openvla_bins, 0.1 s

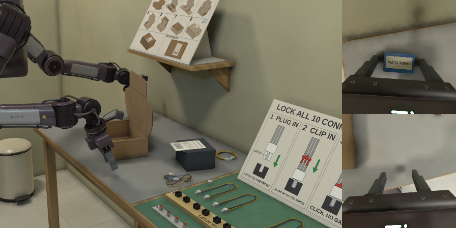R -201 161 1444, 29 86 42, 43 28 -86, 60. L -135 -11 2122, 42 80 43, 35 29 -89, 96. Base. Camera 1452, 3 -95 -30

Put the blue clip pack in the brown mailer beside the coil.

128 128 128 128 128 128 138 128 129 128 128 128 128 129 128 128 128
